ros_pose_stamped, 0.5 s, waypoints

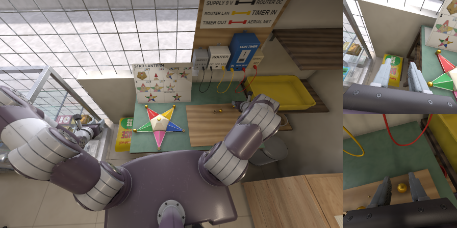R 496 -583 66, 70 -15 -70, -20 -98 1, 40. L 418 343 200, 78 -7 -62, -9 -100 0, 40. Base. Camera 8 -12 886, 50 -8 -86, -16 -99 0
right_pose: {position: {x: 0.4962, y: -0.5832, z: 0.0662}, orientation: {x: 0.916, y: -0.091, z: 0.387, w: 0.046}}
right_gripper: {position: 0.0405}
left_pose: {position: {x: 0.4182, y: 0.3433, z: 0.2003}, orientation: {x: 0.900, y: -0.041, z: 0.434, w: 0.021}}
left_gripper: {position: 0.0398}
base: {forward: 0.0000, left: 0.0000, turn_left: 0.000}

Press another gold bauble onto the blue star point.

right_pose: {position: {x: 0.4963, y: -0.5833, z: 0.0284}, orientation: {x: 0.914, y: -0.095, z: 0.391, w: 0.047}}
right_gripper: {position: 0.0375}
left_pose: {position: {x: 0.4182, y: 0.3432, z: 0.2004}, orientation: {x: 0.900, y: -0.041, z: 0.434, w: 0.021}}
